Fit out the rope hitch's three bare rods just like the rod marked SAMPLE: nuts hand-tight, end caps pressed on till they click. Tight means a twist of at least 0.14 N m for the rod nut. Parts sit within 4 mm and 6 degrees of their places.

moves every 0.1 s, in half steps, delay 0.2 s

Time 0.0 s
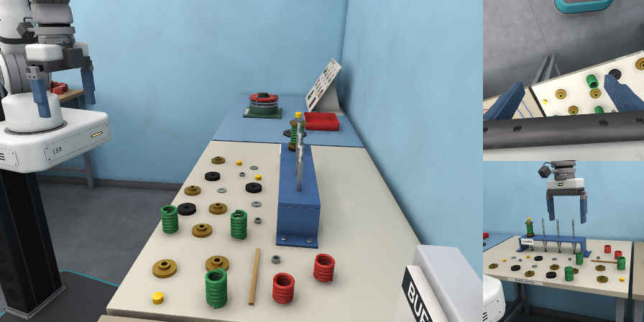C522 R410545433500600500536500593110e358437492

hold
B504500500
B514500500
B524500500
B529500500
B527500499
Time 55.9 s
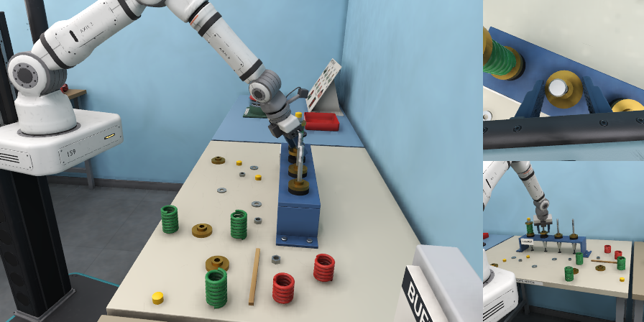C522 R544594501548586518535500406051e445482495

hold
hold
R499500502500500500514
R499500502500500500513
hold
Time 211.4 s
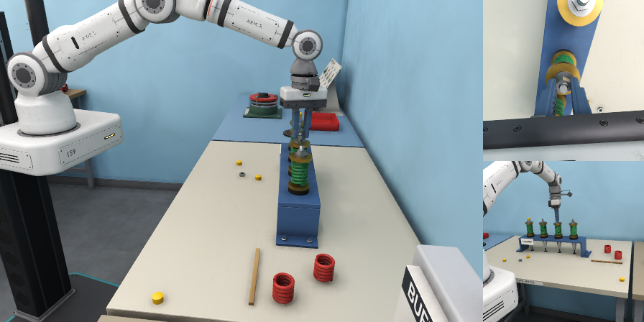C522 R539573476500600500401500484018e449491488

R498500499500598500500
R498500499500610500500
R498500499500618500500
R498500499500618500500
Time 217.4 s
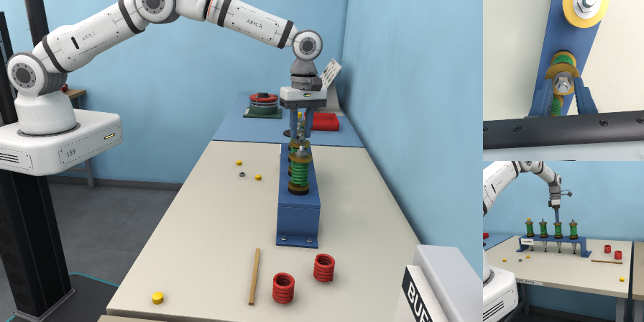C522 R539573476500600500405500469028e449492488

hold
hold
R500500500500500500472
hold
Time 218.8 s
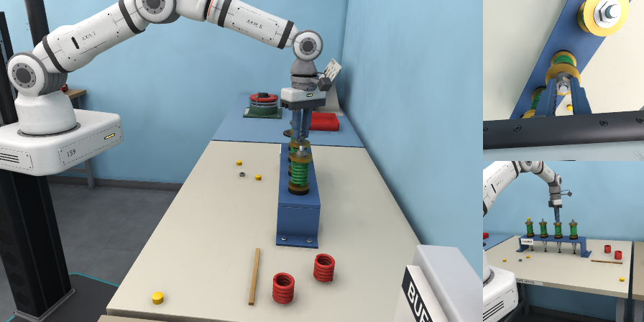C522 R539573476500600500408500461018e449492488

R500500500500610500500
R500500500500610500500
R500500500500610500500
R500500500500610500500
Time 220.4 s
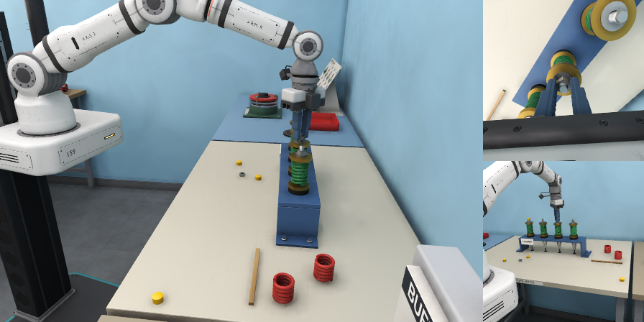C522 R539574476500600500589500546018e450492488

R498500499500610500500
R498500499500610500500
R498500499500610500500
R498500499500610500500
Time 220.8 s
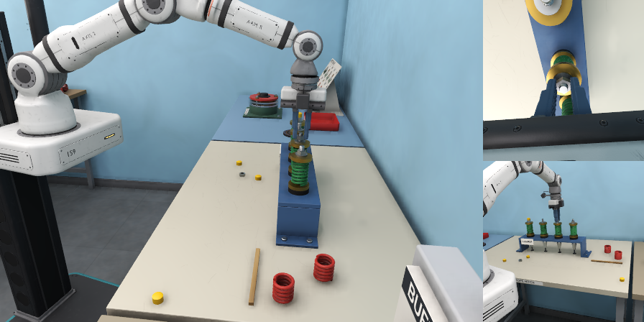C522 R539574476500600500595500470018e450492488

R498500499500608500500
R498500499500598500500
R498500499500584500500
R498500499500552500500
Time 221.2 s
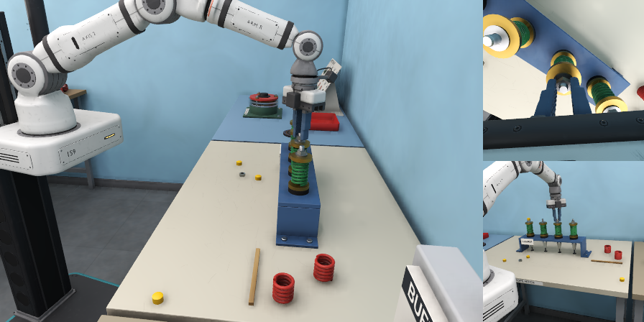C522 R539574476500600500548500412018e449492488

hold
hold
hold
R498498499500500500514
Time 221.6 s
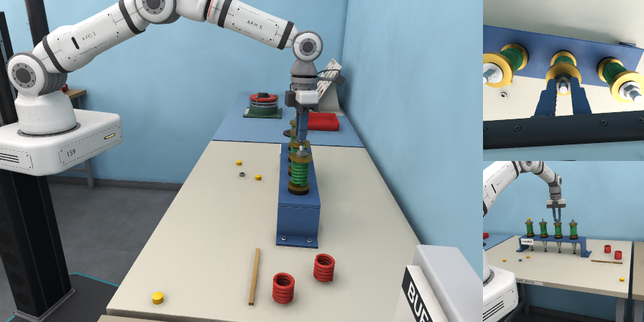C522 R539574476500600500510500400018e449492488

R498498499500500500510
hold
hold
R501500503500482500500
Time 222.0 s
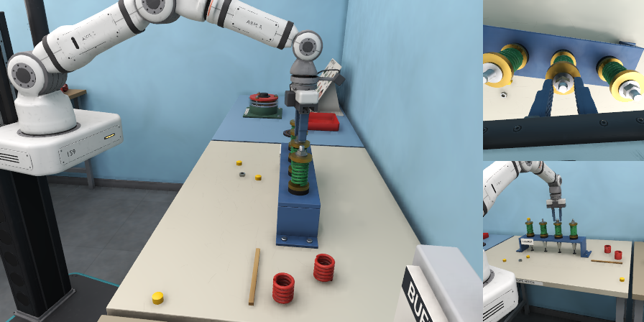C522 R539574476500600500509500400029e449492488

R499500502500450500500
R500500500500420500500
R500500500500402500500
R500500500500394500500
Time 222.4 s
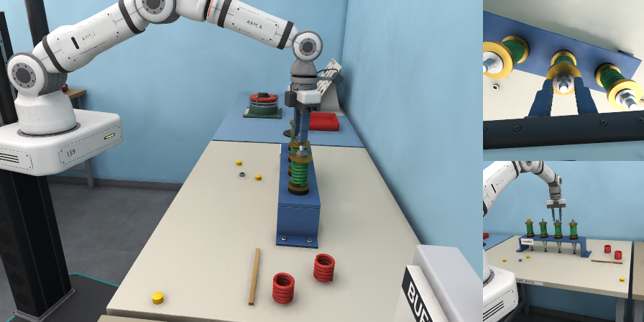C522 R539574476500600500531500405028e449492488

R500500500500390500500
R500498500500390500500
R500498500500390500500
R500498500500390500500
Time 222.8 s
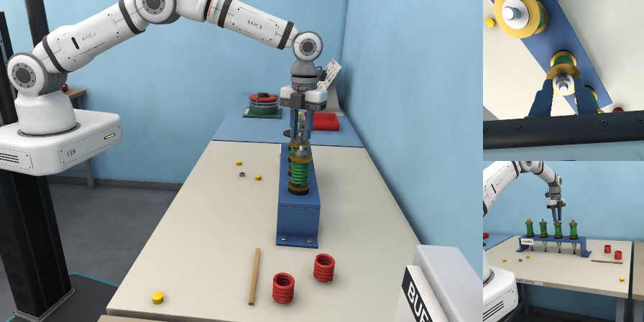C522 R539574476500600500588500452028e450492488

R497500501500390500500
R498500499500390500500
R500500500500390500500
R500500500500392500500
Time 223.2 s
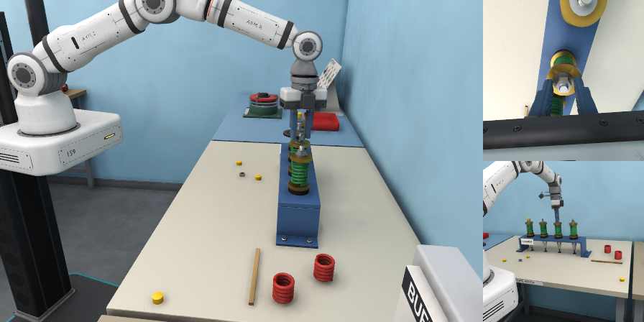C522 R539574476500600500596500527028e449492488

R499500502500392500500
R500498500500390500500
R500498500499390502500
R500500500499390502500
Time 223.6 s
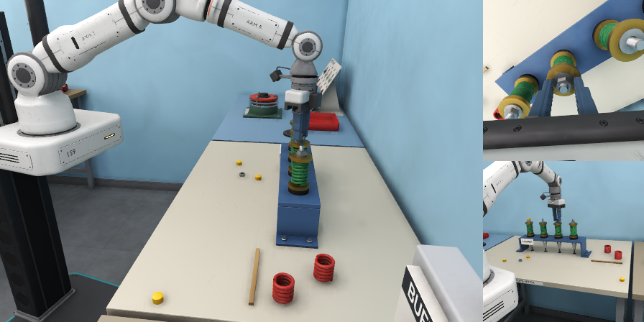C522 R539574476500600500551500586028e449492488

R500500500500390500500
R498500499500390500500
R498498499500390500500
R499500502500390500500
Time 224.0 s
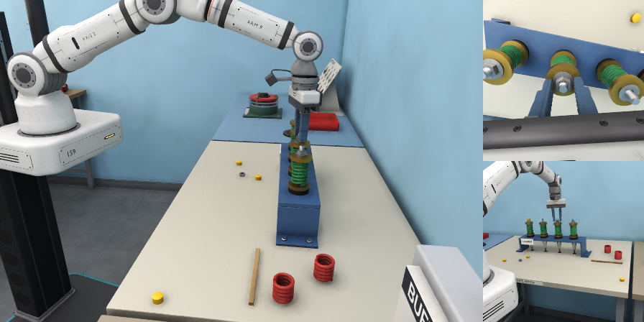C522 R539574476500600500475500597028e450492488

R500500500500390500500
R500500500500390500500
R500498500500390500500
R500498500500390500500
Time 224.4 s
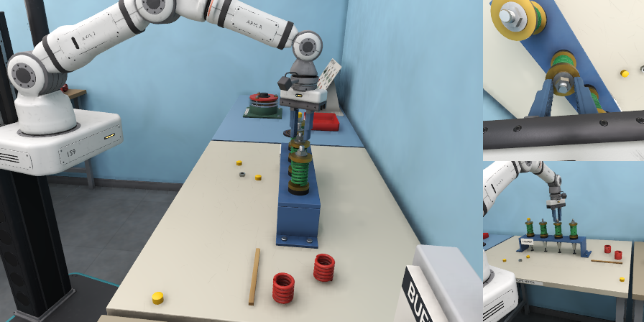C522 R539574476500600500415500552028e449492488

R500498500500390500500
R498500499500396500500
R498500499500406500500
R500500500500432500500
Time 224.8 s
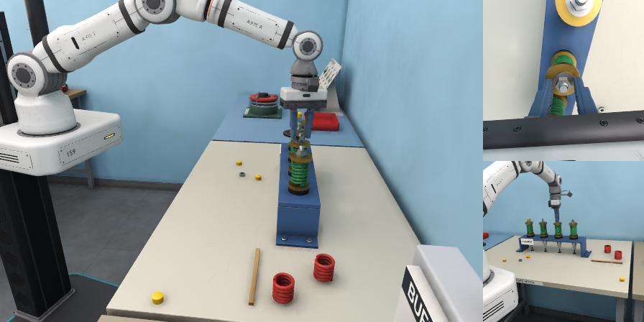C522 R539574476500600500403500477028e449492488

R500500500500466500500
hold
hold
R499498502500502500472
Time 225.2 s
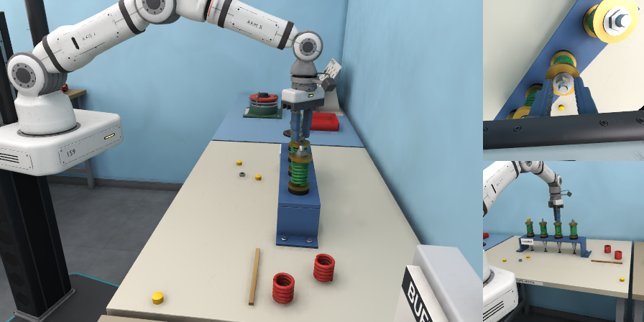C522 R539574476500600500419500441028e450492488

hold
hold
hold
hold
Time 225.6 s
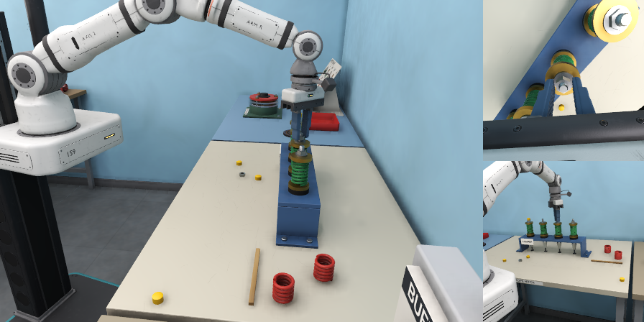C522 R539574476500600500419500442020e450492488

hold
R500500500500516500500
R500500500500548500500
R500500500500578500500
R498500499500598500500
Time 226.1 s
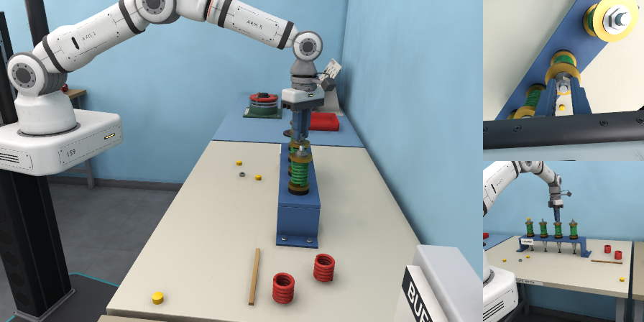C522 R539574476500600500417500445018e450492488

R498500499500606500500
R498500499500610500500
R498500499500610500500
R498500499500610500500
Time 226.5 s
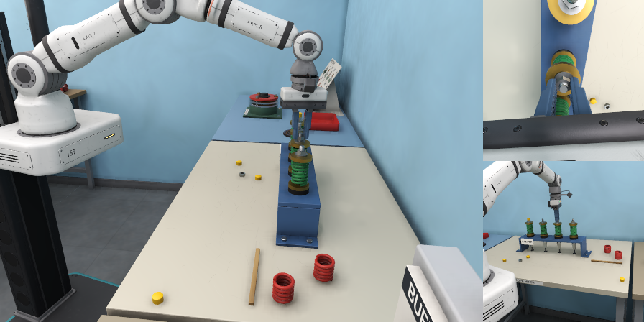C522 R539574476500600500400500505018e450492488

R498500499500610500500
R498500499500610500500
R498500499500610500500
R498500499500610500500
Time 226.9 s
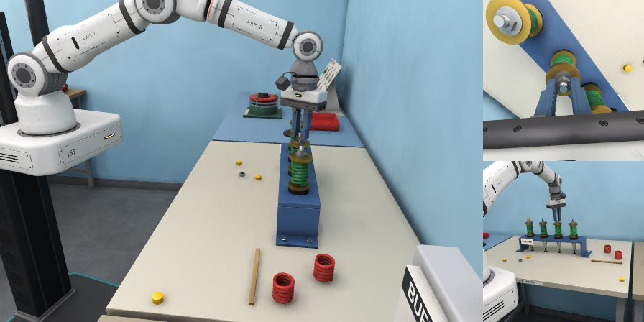C522 R539574476500600500432500573018e449492488

R498500499499610502500
R498500499499610502500
R497500501500610500500
R497500501500610500500
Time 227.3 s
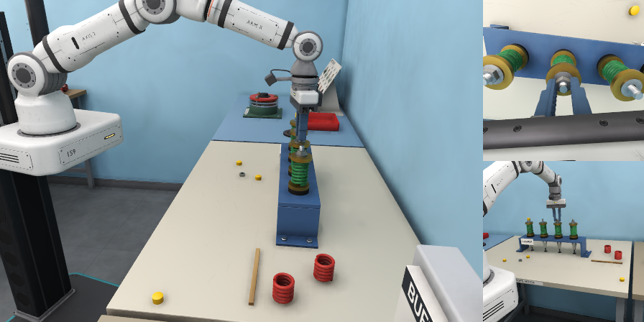C522 R539574476500600500503500600018e450492488

R497500501500610500500
R497500501500610500500
R497500501500610500500
R497500501500610500500
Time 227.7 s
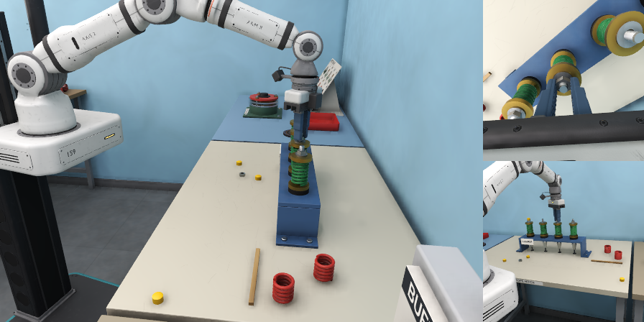C522 R539574476500600500572500569018e450492488

R499500502500610500500
R499500502500610500500
R499500502500610500500
R499500502500610500500
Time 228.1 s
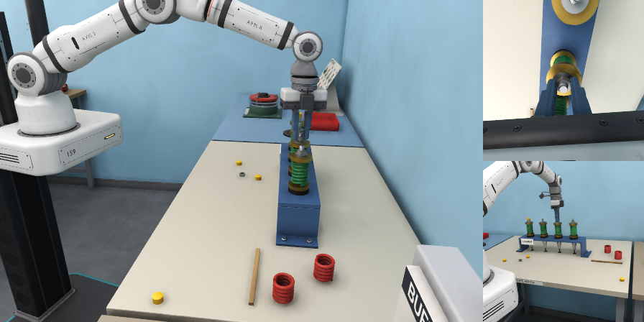C522 R539574476500600500600500499018e450492488

R499500502500610500500
R499500502500610500500
R500500500500604500500
R500500500500592500500
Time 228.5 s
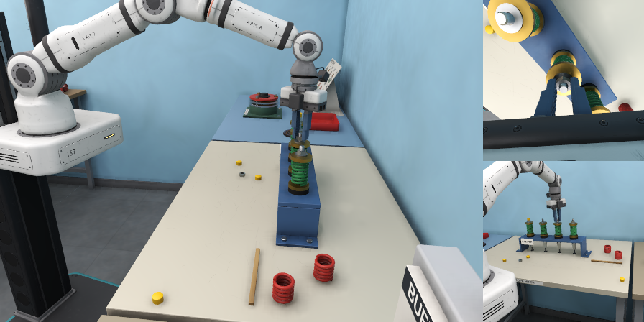C522 R539574476500600500570500429018e450492488

R500500500500568500500
R500500500500534500500
R500500500500510500500
hold
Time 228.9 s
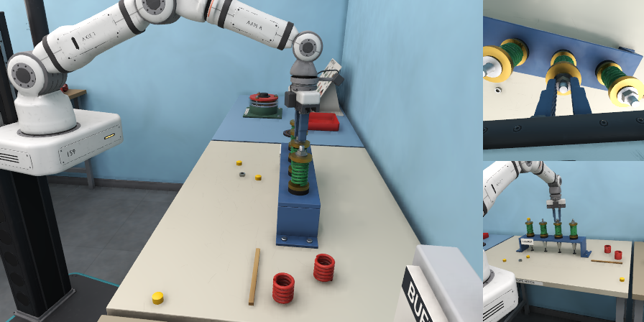C522 R539574476500600500514500401018e450492488

hold
R500500500500500500514
R500500500500500500510
hold
hold
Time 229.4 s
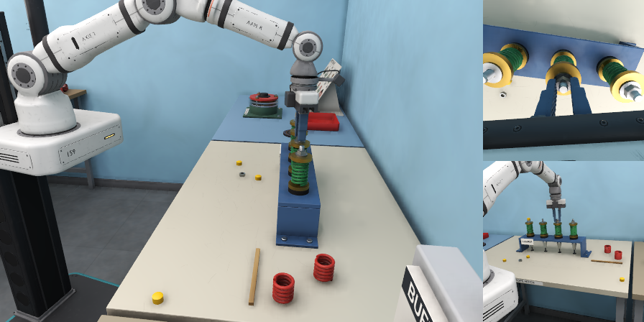C522 R539574476500600500510500400018e450492488

hold
hold
R500498500500482500500
R500498500500452500500
R500498500500422500500
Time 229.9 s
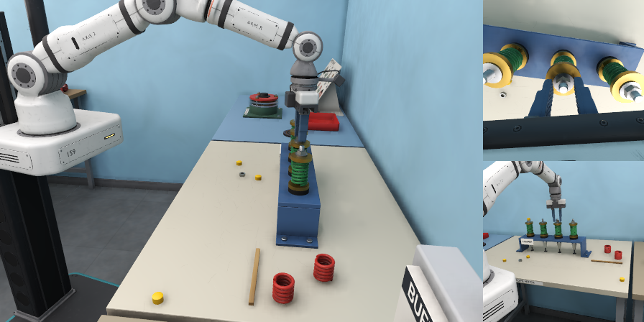C522 R539574476500600500511500401028e450492488

R500500500500402500500
R500500500500394500500
R499500502500392500500
R497498501500390500500
